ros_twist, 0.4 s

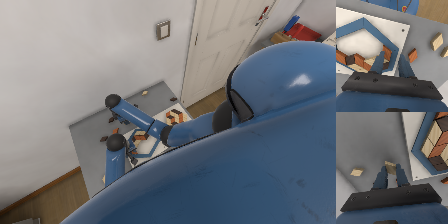R 505 -10 56, 1 0 -100, -99 16 -1, 26. L 315 60 55, 0 0 -100, 2 100 0, 40. Base. Camera 84 -37 808, 38 -26 -89, -57 -82 0

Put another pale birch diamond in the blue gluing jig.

right_twist: {linear: {x: -0.196, y: -0.079, z: 0.013}, angular: {x: 0.00, y: 0.00, z: -0.44}}
right_gripper: {position: 0.023}
left_twist: {linear: {x: -0.039, y: 0.208, z: 0.003}, angular: {x: 0.00, y: -0.01, z: 0.16}}
left_gripper: {position: 0.040}
cmd_vel: {linear: {x: 0.000, y: 0.000}, angular: {z: 0.000}}
